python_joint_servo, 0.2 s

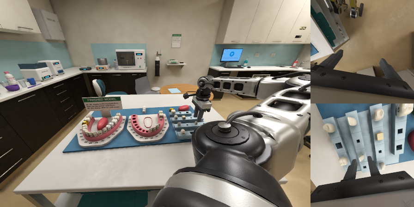R joints 73 127 -84 100 -82 79 -65, 141 -622 936, 1 -2 -100, 62 -79 2, 32. L joints -14 139 39 86 138 -105 26, 377 298 1240, 0 0 -100, 0 100 0, 110. Torso joints 386. Base. Head -58 28. Camera 88 -77 1287, 47 -75 -47, -85 -53 0
right.servo_j([1.277, 2.221, -1.474, 1.751, -1.428, 1.383, -1.138])
right.gripper.move(0.032)
left.servo_j([-0.253, 2.433, 0.673, 1.497, 2.407, -1.824, 0.454])
left.gripper.move(0.110)
torso.move(0.386)
base.move(0.000, 0.000, 0.000)
head.move(-1.014, 0.488)

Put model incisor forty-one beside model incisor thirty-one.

right.servo_j([1.278, 2.216, -1.499, 1.751, -1.433, 1.359, -1.136])
head.move(-1.013, 0.488)
